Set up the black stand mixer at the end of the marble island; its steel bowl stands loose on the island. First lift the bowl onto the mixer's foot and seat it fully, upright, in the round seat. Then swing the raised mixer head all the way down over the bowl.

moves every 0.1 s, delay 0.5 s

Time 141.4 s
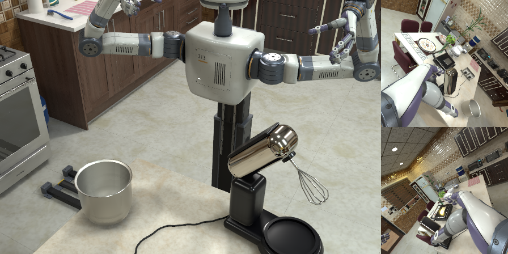C534 R466611594580528446448486416096t515488623i521606624m504606625r487607622l472604602e399672656 L600626548411539476464474590096t515512623i521394624m504394625r487393622l472396602e664674609

hold
B500498504
B500492515
B500483530
B500475545
B499467557
B497462568
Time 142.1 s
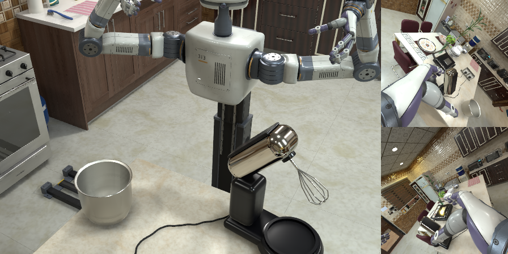C534 R466611594580528446448486416096t515488623i521606624m504606625r487607622l472604602e399672656 L600626548411539476464474590096t515512623i521394624m504394625r487393622l472396602e664674609

B495458574
B493457577
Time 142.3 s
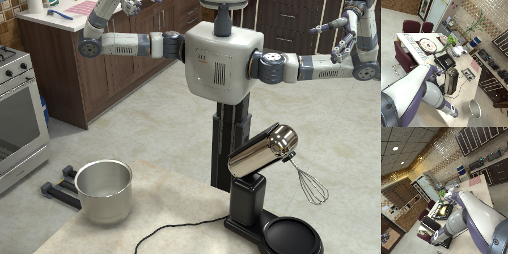C534 R467611592581528448451486414096t515488623i521606624m504606625r487607622l472604602e398672655 L602626550412539474462474589096t515512623i521394624m504394625r487393622l472396602e664674611

B490457577
B488461573
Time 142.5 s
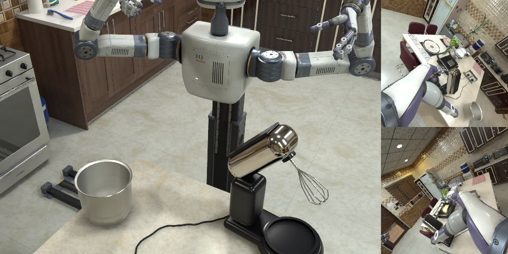C534 R467611591583528452455486412096t515488623i521606624m504606625r487607622l472604602e394672649 L604626555413539470458474587096t515512623i521394624m504394625r487393622l472396602e662674621

B488464567
B489471556
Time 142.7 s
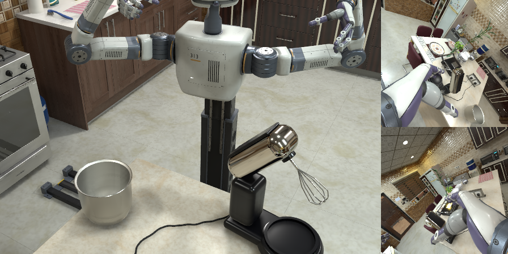C534 R467611588589528463466486407096t515488623i521606624m504606625r487607622l472604602e389672640 L607626569417539459448474581096t515512623i521394624m504394625r487393622l472396602e659674637

B490478544
B492486530
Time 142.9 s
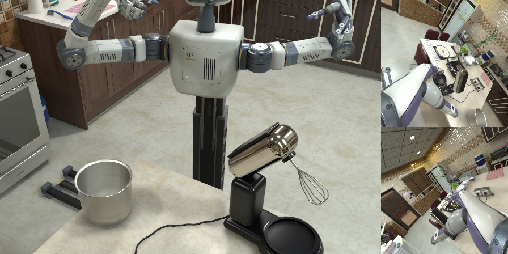C534 R468611587592528473476486404096t515488623i521606624m504606625r487607622l472604602e385672629 L609626584422539450439474575096t515512623i521394624m504394625r487393622l472396602e653674656

B496494514
hold
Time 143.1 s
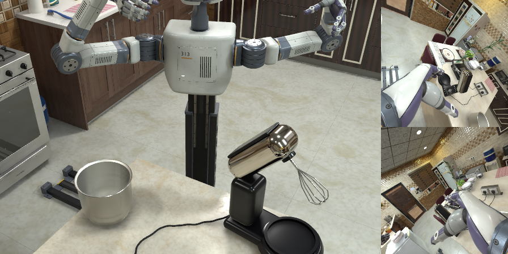C534 R470611587595528483487486402096t515488623i521606624m504606625r487607622l472604602e383672619 L611626598428539442431474568096t515512623i521394624m504394625r487393622l472396602e646674675

hold
hold
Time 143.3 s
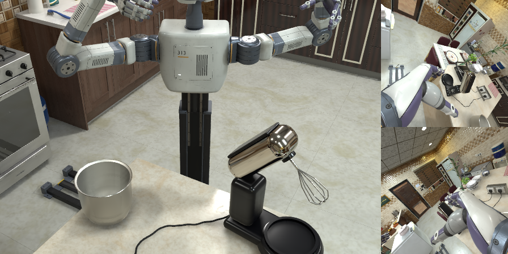C534 R471611587596527490494485401096t515488623i521606624m504606625r487607622l472604602e382672612 L610625610433539437426474562096t515512623i521394624m504394625r487393622l472396602e640674690

hold
hold
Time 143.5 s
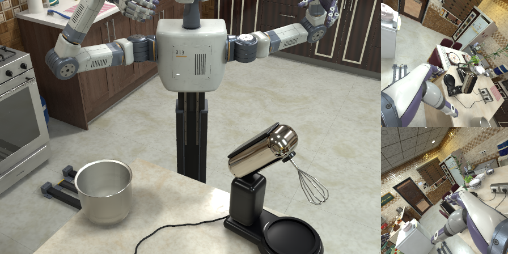C534 R472611587596527494498485401096t515488623i521606624m504606625r487607622l472604602e382672608 L611625615435539434424474560096t515512623i521394624m504394625r487393622l472396602e636674699

hold
hold
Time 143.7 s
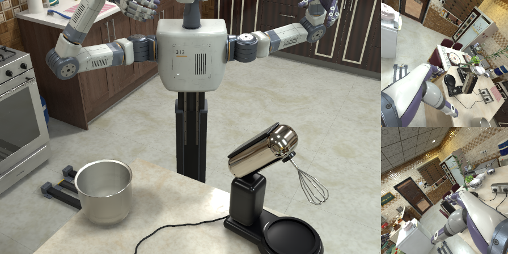C534 R473611587596528494498485401096t515488623i521606624m504606625r487607622l472604602e383672607 L611626615435539434424474559096t515512623i521394624m504394625r487393622l472396602e635674700

hold
hold
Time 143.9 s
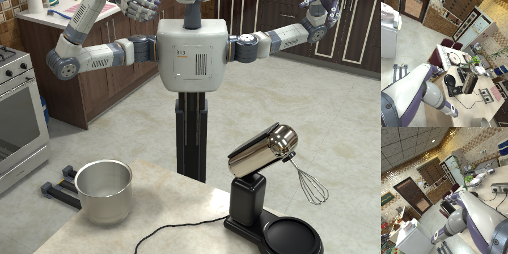C534 R473611587596528494498486401096t515488623i521606624m504606625r487607622l472604602e383672607 L612626614435539435424474560096t515512623i521394624m504394625r487393622l472396602e636674699

hold
L494499487498504498500t500497501i500503501m500504500r500504500l500502501
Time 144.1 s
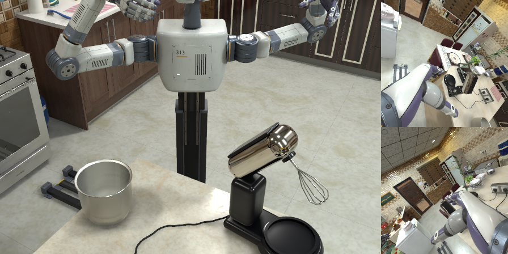C534 R472611587596528494498486401096t515488623i521606624m504606625r487607622l472604602e383672607 L611626615435539434424474560096t515512623i521394624m504394625r487393622l472396602e636674699

L488499472495507496500t500489501i500512501m500512500r500512500l500509505
L482500456493511493500t500488501m500512500r500512500
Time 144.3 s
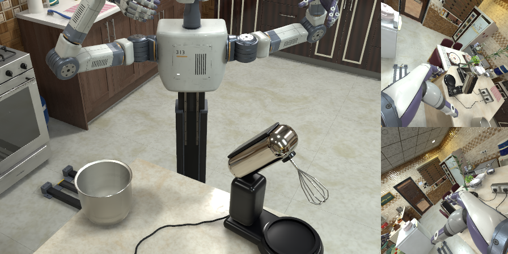C534 R472611587596528494498485401096t515488623i521606624m504606625r487607622l472604602e383672607 L611626615435539434424474560096t515512623i521394624m504394625r487393622l472396602e636674699

L480500449492513492500t500487500i500512500m500512500r500512500l501507503
L476501444491515491500t500493500i500505500m500501500r500506500l501506503
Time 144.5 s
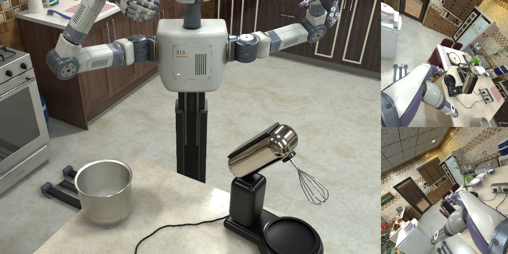C534 R473611587596528494498486401096t515488623i521606624m504606625r487607622l472604602e383672607 L611626615435539434424474560096t515512623i521394624m504394625r487393622l472396602e636674700

L473501444490515491500t500489501i500506501m500504500r500507500l500506502
L472502446490515491500t500496500i500504500m500505500
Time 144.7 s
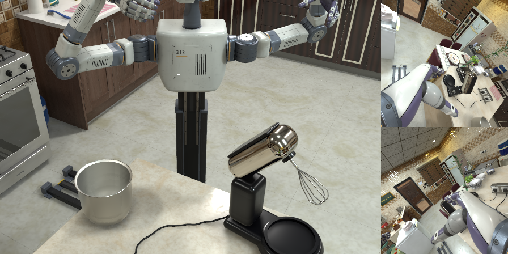C534 R472611588596528494498485401096t515488623i521606624m504606625r487607622l472604602e383672607 L610625612434539436425476562096t515511624i521396625m504396625r487396622l472397603e636674699

L471503447490515492500m500505500
L469504447490516492500t500497500i500500499m500501500
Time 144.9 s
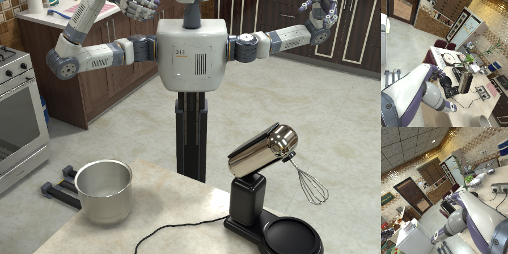C534 R472611587596528494498485401096t515488623i521606624m504606625r487607622l472604602e383672607 L606625604431539439429483569080t515501625i521406626m504405625r487405622l472404607e638674693

L467506447490515491500t501478498i500509500m500506500
L465507449490515491500t500501500i500500499m500501500
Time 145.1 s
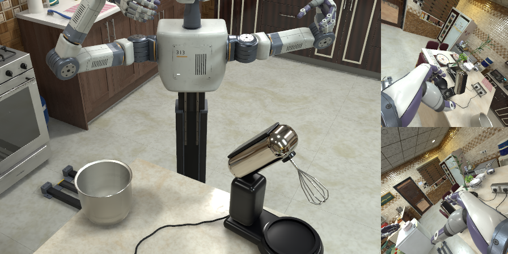C534 R473611587596528494498486401096t515488623i521606624m504606625r487607622l472604602e383672607 L601626592427540444436492577072t515496624i521410626m504407625r488409622l473408608e641674683

L464509451490515491500i500499500m500501500e485513444
L462511453490516491500e482510449
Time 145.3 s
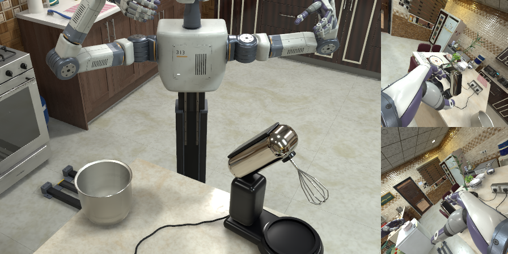C534 R473611587596528494498485401096t515488623i521606624m504606625r487607622l472604602e383672607 L595626582424541449445501583064t515492625i521413626m504411625r488413622l472411609e643675671

L461513455490515491500
L459515457490515491500
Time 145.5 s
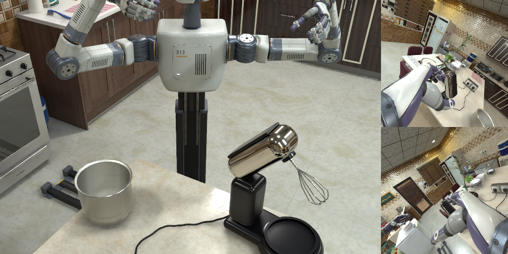C534 R473611587596528494498485401096t515488623i521606624m504606625r487607622l472604602e383672607 L591627575422542454452507587064t515492625i521414626m504412625r488413622l472411609e643679656

L458517459491515492500
L457519462491514492500
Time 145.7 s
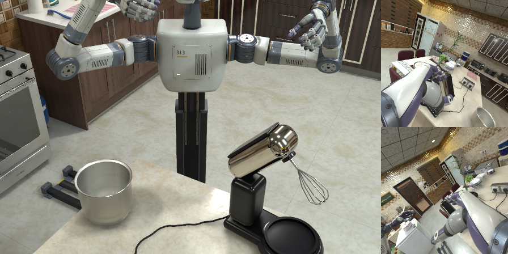C534 R473611587596528494498486401096t515488623i521606624m504606625r487607622l472604602e383672607 L582629562420545460465518592053t516483625i521417625m504415625r488413622l472411609e641682642

L455521465491514492500
L453523469491514492500
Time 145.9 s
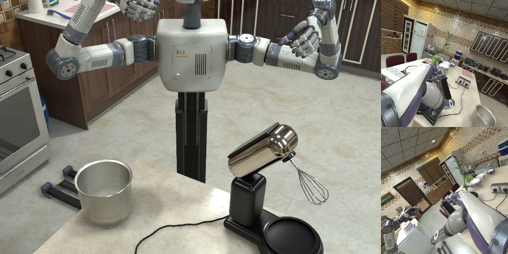C534 R473611587596528494498486401096t515488623i521606624m504606625r487607622l472604602e383672607 L575631553419548466476526594063t515492625i521414625m504414625r488413622l472411609e638685631

L452524472491513492500
L451527474492513492500
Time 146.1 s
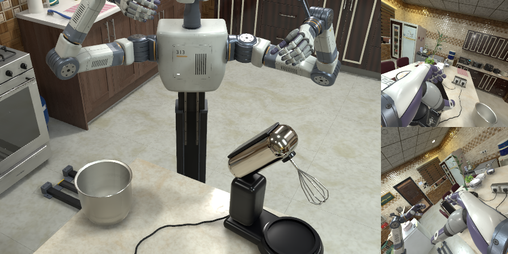C534 R473611587596528494498486401096t515488623i521606624m504606625r487607622l472604602e383672607 L566634545418550472488533594064t515492625i521414625m504414625r488413622l472411609e633687622

L451529477492512493500
L450531481492512493500
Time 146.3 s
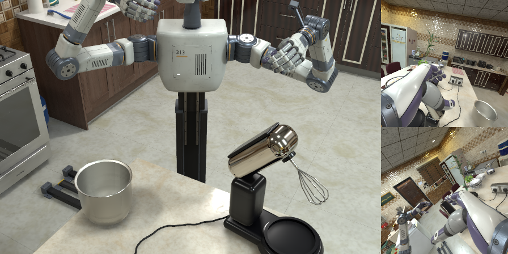C534 R473611587596528494498486401096t515488623i521606624m504606625r487607622l472604602e383672607 L558638538419554477499539592064t515492625i521414625m504414625r488413622l472411609e627689614

L450531485492511493500
L450531489493511494500e473511484
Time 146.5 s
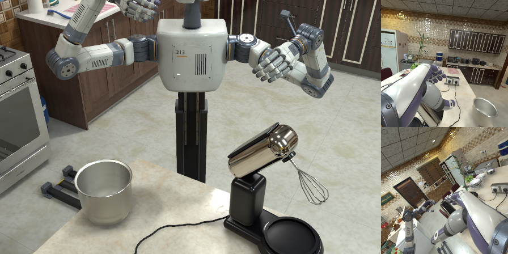C534 R473611587596528494498486401096t515488623i521606624m504606625r487607622l472604602e383672607 L548643532420557481511544589064t515492625i521414625m504414625r488413622l472411609e622691607

L450533492494510494500
L450535495494509495500
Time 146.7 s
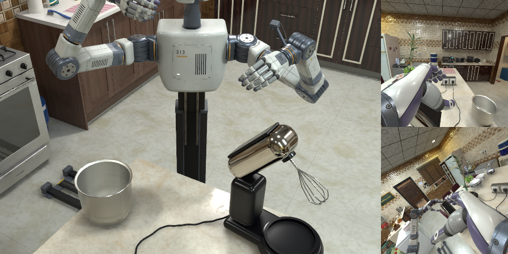C534 R473611587596528494498486401096t515488623i521606624m504606625r487607622l472604602e383672607 L539648528422560485521548585064t515492625i521414625m504414625r488413622l472411609e615693601

L451535497494509495500
L451537500495509495500
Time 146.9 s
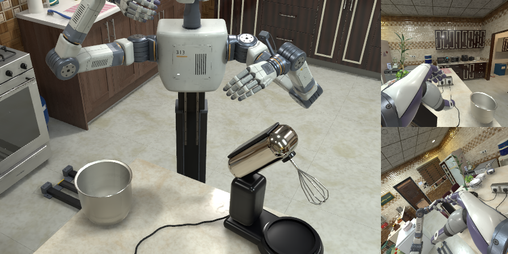C534 R473611587596528494498486401096t515488623i521606624m504606625r487607622l472604602e383672607 L529655524423563488530552580064t515492625i521414625m504414625r488413622l472411609e609696596

L452536502495508495500
L453536505496507496500
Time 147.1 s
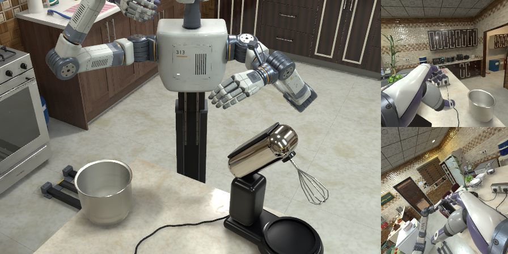C534 R473611587596528494498486401096t515488623i521606624m504606625r487607622l472604602e383672607 L519661522425566491538554575064t515492625i521414625m504414625r488413622l472411609e603698593

L453537507496506496500
L453537510496506496500
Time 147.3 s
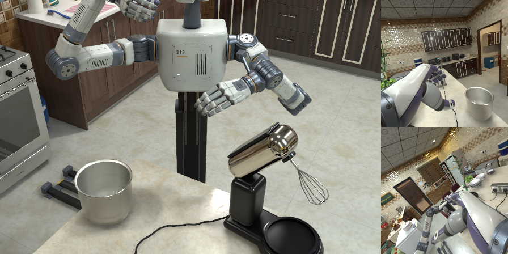C534 R473611587596528494498486401096t515488623i521606624m504606625r487607622l472604602e383672607 L510668521427568493545555570064t515492625i521414625m504414625r488413622l472411609e598700590

L453538511496506497500
L454538512496506497500e477514499
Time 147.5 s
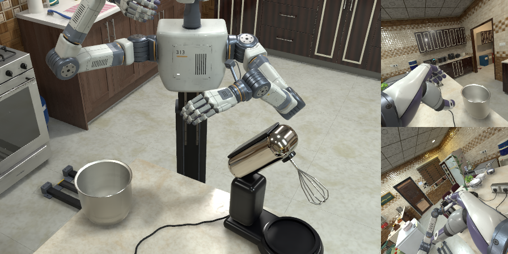C534 R473611587596528494498486401096t515488623i521606624m504606625r487607622l472604602e383672607 L500675522429571495551556565064t515492625i521414625m504414625r488413622l472411609e592704588

L455539514497505497500
L456538515497505497500
